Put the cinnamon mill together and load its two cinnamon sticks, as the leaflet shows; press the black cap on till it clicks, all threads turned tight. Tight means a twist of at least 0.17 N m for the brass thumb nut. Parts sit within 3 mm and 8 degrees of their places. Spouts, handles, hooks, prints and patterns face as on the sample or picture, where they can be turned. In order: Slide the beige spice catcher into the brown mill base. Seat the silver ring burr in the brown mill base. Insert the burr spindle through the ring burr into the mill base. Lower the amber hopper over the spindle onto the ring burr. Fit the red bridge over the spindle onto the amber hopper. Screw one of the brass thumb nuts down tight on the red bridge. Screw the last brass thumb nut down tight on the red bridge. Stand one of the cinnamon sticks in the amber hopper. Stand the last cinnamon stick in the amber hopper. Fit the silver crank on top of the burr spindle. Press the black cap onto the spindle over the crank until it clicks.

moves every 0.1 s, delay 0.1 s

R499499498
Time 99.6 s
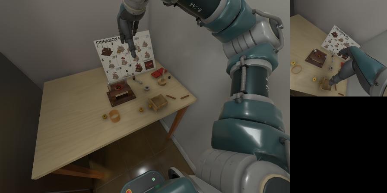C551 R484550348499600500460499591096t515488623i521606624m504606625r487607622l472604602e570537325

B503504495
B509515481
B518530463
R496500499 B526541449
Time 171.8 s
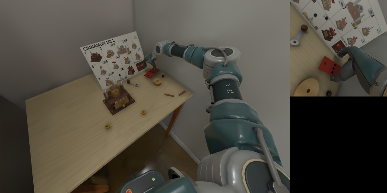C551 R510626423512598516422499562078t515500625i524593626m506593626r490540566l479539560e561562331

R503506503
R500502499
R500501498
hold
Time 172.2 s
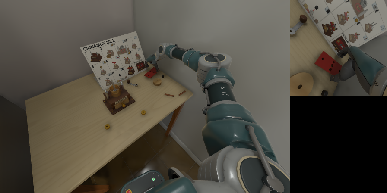C551 R512629425512598517420499559078t515500625i524593626m506593626r490540566l479539560e560564331

hold
R499499498
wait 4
R499499497
hold
hold
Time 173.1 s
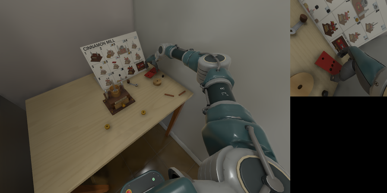C551 R512630425512598517420499559078t515500625i524593626m506593626r490540566l479539560e560565331

R500498498
hold
R500500498t500504500i500496500m500495500
R500504498
R500509497t500504500i500496500m500495500
R500514497t500504500i500496500m500495500
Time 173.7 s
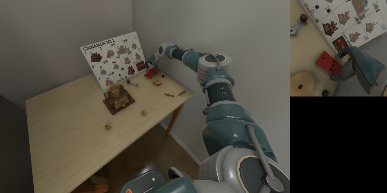C551 R512630425512598517420499560072t515503625i524590626m506589626r490540566l479539560e560565331

R499515498t500504500i500496500m500495500
R499512498t500504500i500496500m500495500
R500506498t500504500i500496500m500495500
Rt500504500i500495500m500495500
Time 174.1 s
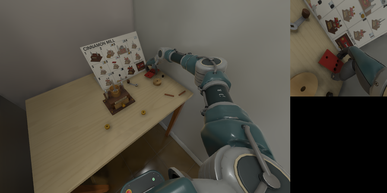C551 R512636425512598517420499559062t515507625i524585626m506583626r490540566l479539560e559568331

R500500498t500504500i500495500m500495500
Rt500499500i500495500m500500499
Ri500499500
Rt500506500i500498500m500496500r500500499l500500499
Rt501514499i500496499m500493499r500500497l501500497
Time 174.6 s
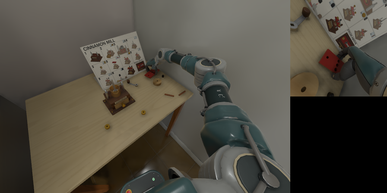C551 R512637425512598517420499560056t515509625i524580626m506580625r490540566l479539560e559569331

R500496498t501518498i499493499m500491498
R500492498m500492498r500500497l501501497
R498484496t501517498i499492499m500490498r500500497l501500497e501490502
R495476492r500500497l500500498
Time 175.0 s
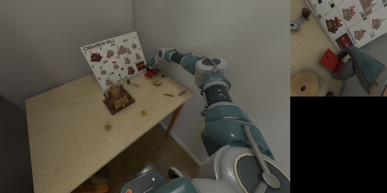C551 R512635424512598517420499559053t515511624i523579625m506579625r490540562l479539556e560567331

R489469486501501501500r500500497l500500498
R482466477502502502500
R475466468503503504500t500517498r500501497l500501498
R468468460504504505500
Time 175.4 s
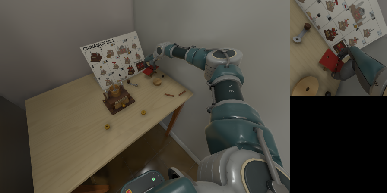C551 R507624418510598519421497561053t516511624i523579625m506579625r490540559l479540554e565559329

R464470455504505505500e514472492
R462471453503505505500r500501499l500501499
R462471452503504505500
R463472453504504504500
